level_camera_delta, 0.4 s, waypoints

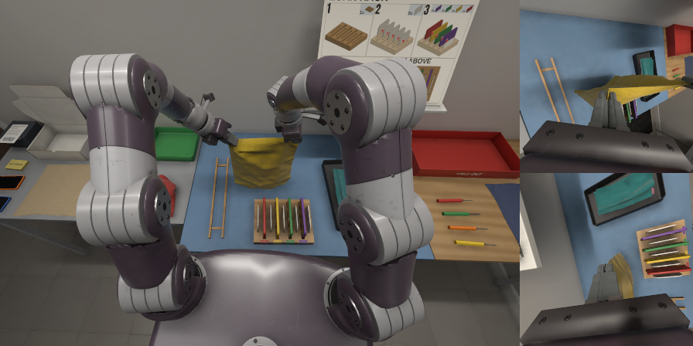R 116 550 482, 27 93 24, -5 26 -96, 2. L -90 587 501, 51 83 21, 83 -41 -39, 6. Base. Head 5 57. Camera 1678, 0 84 54, 100 0 0

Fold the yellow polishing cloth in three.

R500507507500500500499 L500507506501500500495 B500500500 E501500
